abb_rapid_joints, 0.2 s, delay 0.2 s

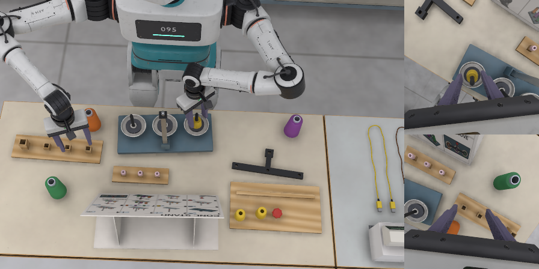R joints 106 65 -112 113 -89 76 -152, 432 -303 128, 8 3 -100, 33 -94 0, 80. L joints 100 28 -109 134 -98 80 -32, 299 107 100, 10 8 -99, 66 -75 0, 52. Torso joints 356. Base. Camera 1084 93 1677, -42 2 -91, -4 100 4
T_ROB_R: MoveAbsJ [105.8,64.8,-111.8,113.5,-89.1,76.3,-151.9], vmax, fine, tool0;
T_ROB_R: g_MoveTo 80.2;
T_ROB_L: MoveAbsJ [99.7,27.7,-108.9,134.0,-98.2,79.9,-32.4], vmax, fine, tool0;
T_ROB_L: g_MoveTo 52.1;
Set_torso [355.7];
Set_base [0.0,0.0,0.0];

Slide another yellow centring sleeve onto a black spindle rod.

T_ROB_R: MoveAbsJ [105.8,64.9,-111.8,113.5,-89.1,76.3,-151.9], vmax, fine, tool0;
T_ROB_L: MoveAbsJ [102.7,38.1,-106.7,126.3,-90.6,82.2,-35.7], vmax, fine, tool0;
Set_base [-0.1,0.0,0.0];
